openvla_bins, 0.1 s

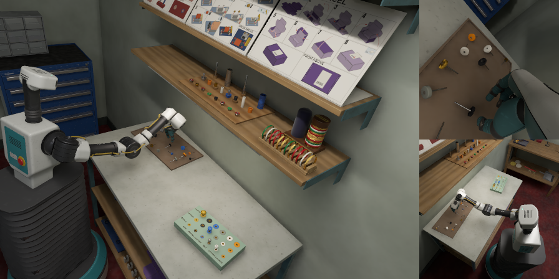R -248 -7 1928, 1 75 66, -59 -53 61, 18, tips 15 24 125, 15 70 126, 6 44 74, -10 40 66, -21 39 60. Base. Camera 1189, 13 -81 -57

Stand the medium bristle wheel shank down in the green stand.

128 128 129 128 128 128 47 128 128 128 128 128 128 128 128 128 128 128 128 128 128 128 128 128 128
